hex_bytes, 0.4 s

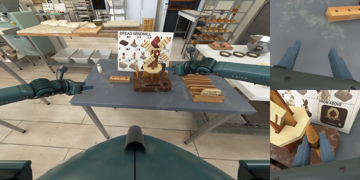R 219 318 502, -45 50 74, 86 1 51, 18. L -296 381 406, 37 60 71, 89 0 -46, 56. Base. Head 0 46. Camera 449, 0 72 69, 100 0 0

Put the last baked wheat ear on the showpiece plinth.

7D9818818800800800FFF8008008008008008007D1800800800800800
